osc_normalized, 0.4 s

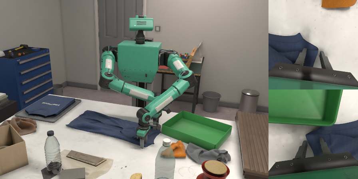R 436 203 818, 6 -2 -100, 98 -20 6, 40. L 670 161 815, -6 1 -100, 98 -20 -6, 43. Base. Camera 2000 385 1687, -91 -20 -35, -22 98 2

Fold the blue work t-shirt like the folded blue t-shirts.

[0.000, -0.002, -0.037, 0.000, 0.000, 0.000, 0.27, -0.001, 0.002, -0.025, 0.000, 0.000, 0.000, 0.22, 0.000, 0.000, 0.000]
